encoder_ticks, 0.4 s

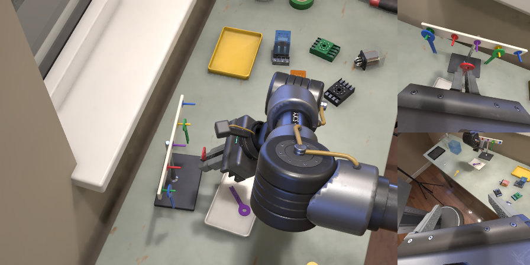R joints 97 28 -66 108 -65 25 -93, 463 0 377, -12 72 -68, 99 16 -1, 110. L joints 101 54 -123 98 -71 -43 9, 573 565 122, 42 58 -70, 81 -59 0, 8. Torso joints 690. Camera -34 809 1191, 52 -20 -83, -43 -90 -6
3149,2365,1292,3275,1308,2329,986,110,3192,2665,643,3165,1242,1563,2150,8,690

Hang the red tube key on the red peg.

3149,2365,1292,3274,1308,2329,986,110,3199,2732,639,3182,1280,1547,2083,0,690
